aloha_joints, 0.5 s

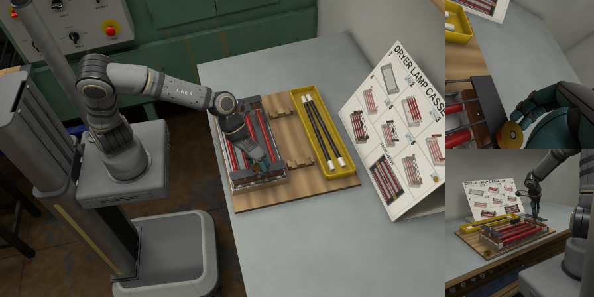R joints 62 13 57 119 -60 43 88, 464 -126 102, -1 1 -100, 58 -81 -1, 34, tips 12 16 104, 20 63 105, 5 63 105. Torso joints 522. Base. Camera 438 -778 1009, -6 63 -78, 99 -8 -13
[1.075, 0.232, 0.996, 2.073, -1.048, 0.759, 1.543, 0.42, 0.012, 0.016, 0.104, 0.020, 0.063, 0.105, 0.005, 0.063, 0.105, 0.522, 0.000, 0.000, 0.000]

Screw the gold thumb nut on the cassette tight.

[1.720, 0.705, 1.504, 2.060, -0.747, 0.523, -0.049, 0.42, 0.012, 0.016, 0.104, 0.020, 0.063, 0.105, 0.005, 0.062, 0.105, 0.523, 0.000, 0.000, 0.000]
